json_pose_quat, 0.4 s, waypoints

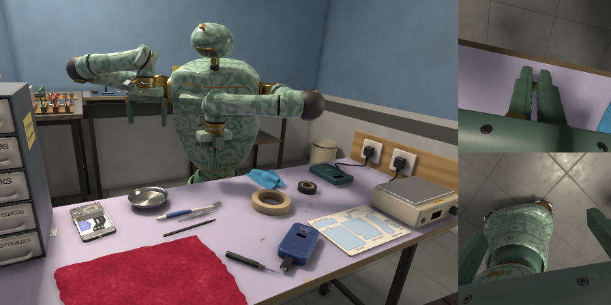R 411 -184 176, 0 -1 -100, 1 -100 1, 110. L 457 64 56, 1 -1 -100, -58 81 -1, 8. Base. Camera 1306 235 419, -93 -13 -34, -16 99 5
{"right": {"position": [0.411, -0.184, 0.176], "rotation": [0.003, 1.000, 0.006, 0.002], "gripper": 0.110}, "left": {"position": [0.457, 0.064, 0.056], "rotation": [0.002, -0.305, 0.952, -0.007], "gripper": 0.008}, "base": [0.000, 0.000, 0.000]}

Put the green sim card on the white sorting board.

{"left": {"position": [0.490, 0.096, 0.109], "rotation": [0.004, -0.362, 0.932, -0.005], "gripper": 0.006}}
